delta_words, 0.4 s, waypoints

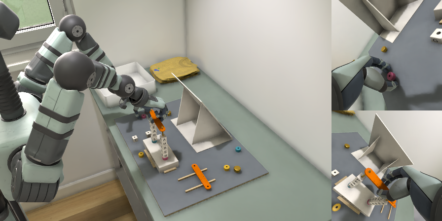R -80 684 906, 0 100 3, 92 -1 39, 19, tips 13 22 105, 20 53 106, 5 54 105, -8 34 53. L -159 847 1156, 0 100 0, -94 0 -35, 35, tips 12 -16 105, 20 -63 106, 6 -63 105, -9 -34 55. Base. Camera 1629, -4 58 81, 100 7 0

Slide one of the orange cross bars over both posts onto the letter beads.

R down 30 away 1 close 4t500502500i499497499m500499500r500500500 L down 1 tipaway 0 open 1t500500500i500500500m500500500r500500500 B500500500
